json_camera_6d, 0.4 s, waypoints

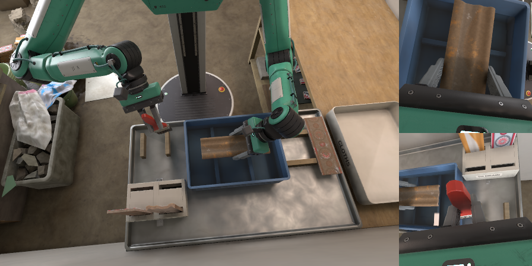R -133 -19 624, 29 83 47, -95 29 7, 19. L 125 45 728, -55 37 75, -8 -92 39, 75. Base. Camera 1570, -3 -40 -92
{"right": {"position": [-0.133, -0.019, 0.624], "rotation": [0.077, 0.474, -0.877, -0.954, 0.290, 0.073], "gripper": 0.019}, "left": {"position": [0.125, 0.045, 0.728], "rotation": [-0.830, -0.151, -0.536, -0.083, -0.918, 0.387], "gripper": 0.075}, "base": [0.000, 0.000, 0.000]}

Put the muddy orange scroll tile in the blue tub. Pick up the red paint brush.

{"right": {"position": [-0.123, -0.022, 0.610], "rotation": [0.251, 0.300, -0.920, -0.913, 0.388, -0.122], "gripper": 0.000}, "left": {"position": [0.125, 0.045, 0.728], "rotation": [-0.830, -0.150, -0.537, -0.085, -0.918, 0.387], "gripper": 0.065}, "base": [0.000, 0.000, 0.000]}
